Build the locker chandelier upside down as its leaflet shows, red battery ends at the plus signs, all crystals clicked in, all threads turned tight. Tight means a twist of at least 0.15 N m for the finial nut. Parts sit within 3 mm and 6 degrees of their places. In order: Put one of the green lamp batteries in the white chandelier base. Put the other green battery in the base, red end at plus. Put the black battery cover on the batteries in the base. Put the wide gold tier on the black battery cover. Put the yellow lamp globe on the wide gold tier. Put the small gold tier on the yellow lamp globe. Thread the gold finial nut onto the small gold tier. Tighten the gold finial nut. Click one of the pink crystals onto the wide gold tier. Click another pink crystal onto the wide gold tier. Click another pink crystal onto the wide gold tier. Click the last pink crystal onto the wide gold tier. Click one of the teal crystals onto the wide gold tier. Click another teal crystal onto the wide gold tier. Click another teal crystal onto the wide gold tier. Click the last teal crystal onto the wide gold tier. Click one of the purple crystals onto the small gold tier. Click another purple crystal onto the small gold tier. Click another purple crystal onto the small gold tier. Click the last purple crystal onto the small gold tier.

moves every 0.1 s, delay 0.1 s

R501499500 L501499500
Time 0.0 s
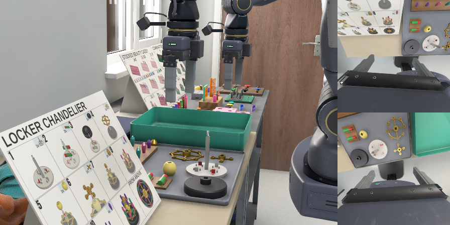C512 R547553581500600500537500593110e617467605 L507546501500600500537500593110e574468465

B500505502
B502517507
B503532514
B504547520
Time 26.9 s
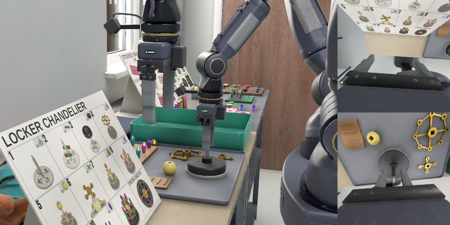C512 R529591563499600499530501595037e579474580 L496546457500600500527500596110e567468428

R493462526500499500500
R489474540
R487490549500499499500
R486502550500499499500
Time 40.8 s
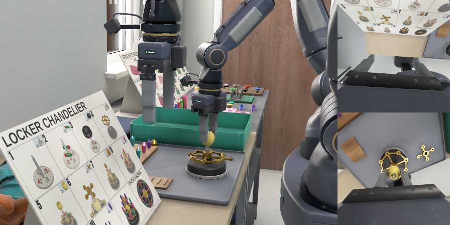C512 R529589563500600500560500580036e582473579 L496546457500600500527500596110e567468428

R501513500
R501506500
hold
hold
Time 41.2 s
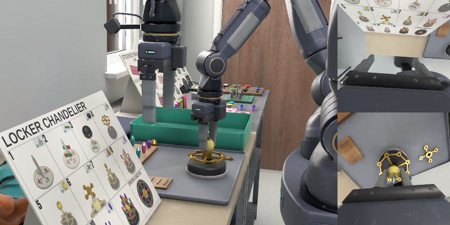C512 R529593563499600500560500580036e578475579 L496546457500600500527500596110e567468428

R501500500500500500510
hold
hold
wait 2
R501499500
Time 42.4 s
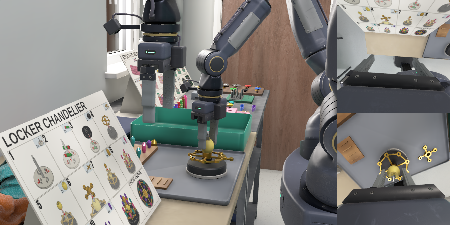C512 R529592563499600500560500580046e578475579 L496546457500600500527500596110e567468428

R501461502500501500500
R507461512500504500500
R514470524500507500486
R520488535500511500500
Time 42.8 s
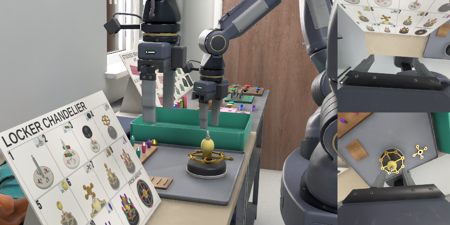C512 R531577566499600500562500578046e589471579 L496546457500600500527500596110e567468428

R523507541500513499500
R523521541500514499500
R521528539500513500500
R518535533500510500500
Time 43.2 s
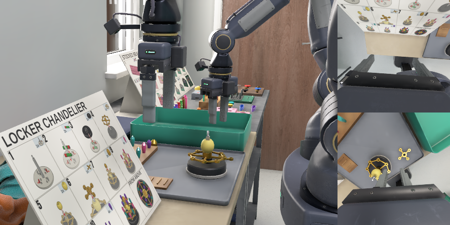C512 R539581583500600500576500565031e597470582 L496546457500600500527500596110e567468428

R515541526500508500500
R510544517501506500500
R507543510
R504533504
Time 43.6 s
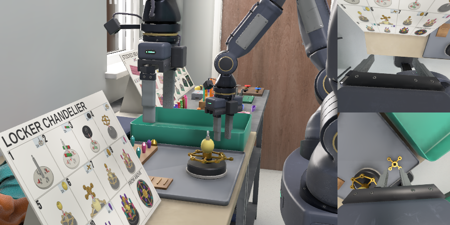C512 R543598593500600500582500557032e589474586 L496546457500600500527500596110e567468428

R502521502500501501500
R500509500
hold
hold
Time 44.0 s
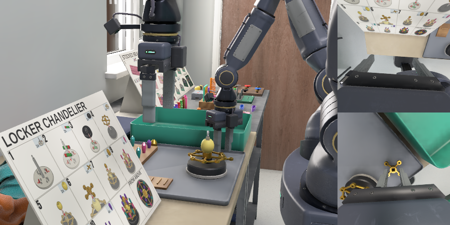C512 R544606594500600500583501556032e581478589 L496546457500600500527500596110e567468428

R501499500
hold
R501503499
R500507499
R500510499
R501509500
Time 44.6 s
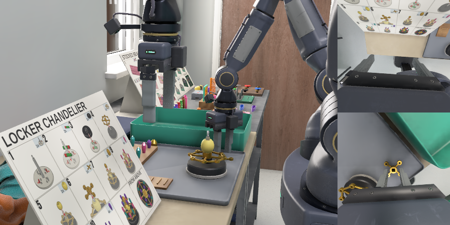C512 R544607593499600500583501556032e580479589 L496546457500600500527500596110e567468428

R501506500
hold
hold
R501499499500500500468
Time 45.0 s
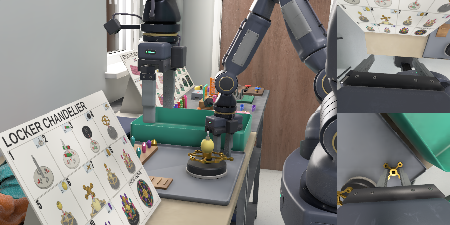C512 R544610593499600500583501556032e577481590 L496546457500600500527500596110e567468428

hold
hold
hold
hold
hold
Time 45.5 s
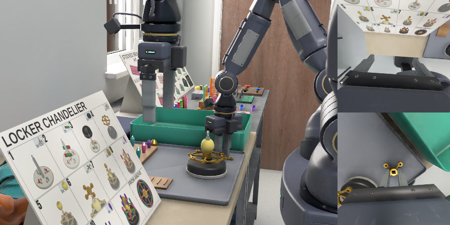C512 R544610593500600500583500556021e577480590 L496546457500600500527500596110e567468428

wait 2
R500493500
R500484500
R501469500
R501457499
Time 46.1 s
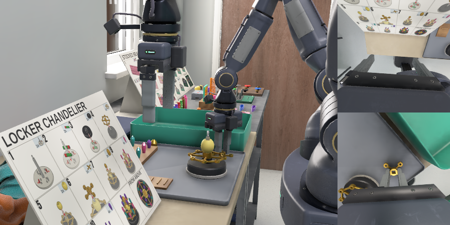C512 R544606593500600500583500556021e580479589 L496546457500600500527500596110e567468428

R499451496500497499500
R496449490500493499500
R490455479500486500500
R484464468500478500500
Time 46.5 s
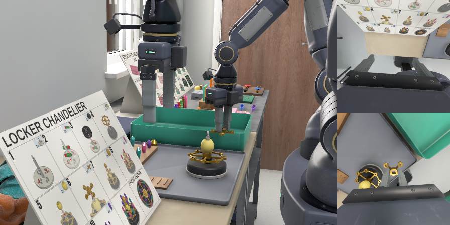C512 R542586591500600500579500561021e595471584 L496546457500600500527500596110e567468428

R479475458500472500500
R477483454500469500500
R478489454499469500500
R480493459499472500500
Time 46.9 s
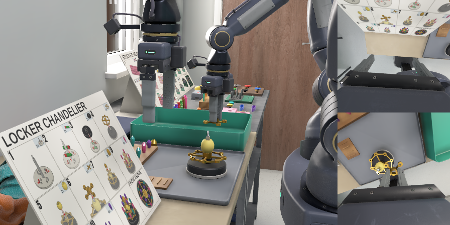C512 R534576573500600500549500587021e597470581 L496546457500600500527500596110e567468428

R486501472499481500500
R494508486500490500500
R499508496
hold
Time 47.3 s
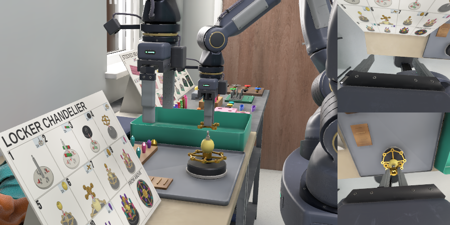C512 R529577563500600500526500597020e590471580 L496546457500600500527500596110e567468428

R501500500
hold
R501500500
R501504500500500501500
R501509500
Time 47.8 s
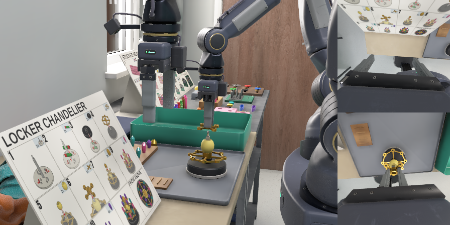C512 R529578563500600500526500596020e589471580 L496546457500600500527500596110e567468428

R501514500
R501515500
R501514500
R501512500
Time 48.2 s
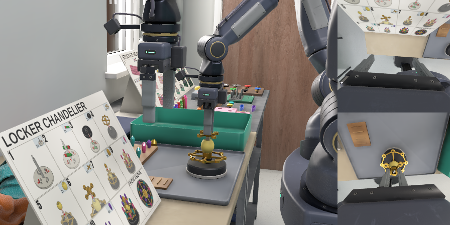C512 R529584563499600500526500596020e586472580 L496546457500600500527500596110e567468428

R501507500
hold
hold
R501500500500500500510
hold
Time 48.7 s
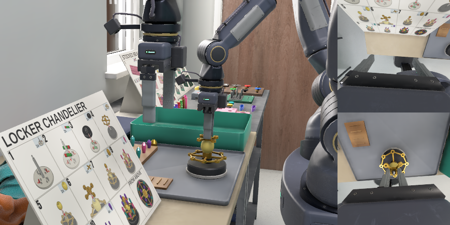C512 R529586563499600500526500596020e584473580 L496546457500600500527500596110e567468428

hold
R501499500
hold
hold
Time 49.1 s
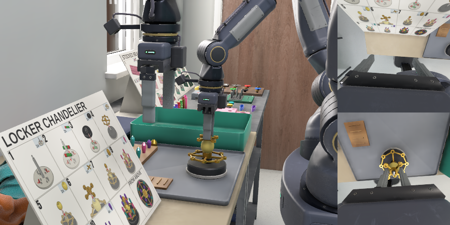C512 R529586563499600500526500596030e584473580 L496546457500600500527500596110e567468428

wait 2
R501493500
R500485501500499500500
R495478509500492500500
R488479520500483500500
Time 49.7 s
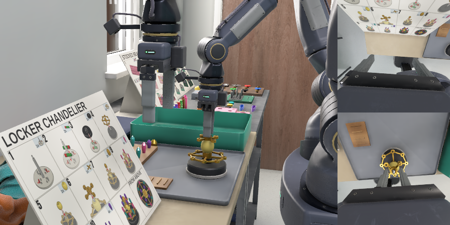C512 R529583563499600500526500597030e586472580 L496546457500600500527500596110e567468428

R481493532500473500500
R475507540500465500500e482515522
R473517544500461500500
R473518544500461500500
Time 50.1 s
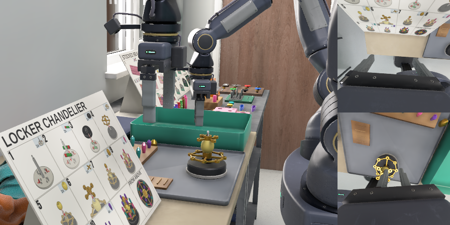C512 R521580575500600499491500600030e584475585 L496546457500600500527500596110e567468428

R474517544501460500500
R473517545501460501500
R474517544500461501500
R473517544500460500500
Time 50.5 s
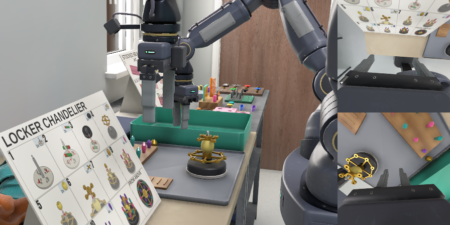C512 R509587593500600499439501580030e575485595 L496546457500600500527500596110e567468428

R473517544501460500500
R473518544501461501500
R475518542501463501500
R478518537501467501500
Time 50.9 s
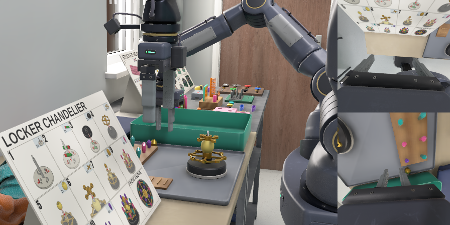C512 R497595610501600499406501535030e566499604 L496546457500600500527500596110e567468428

R485517524501477501500
R493515510
R499509501500497500500
hold
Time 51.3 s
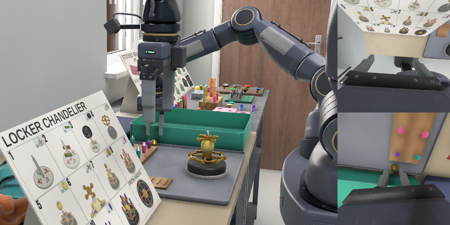C512 R490602621500600500400500503030e561511608 L496546458500600500527500596110e567468428

hold
hold
hold
R500499500
R500499499
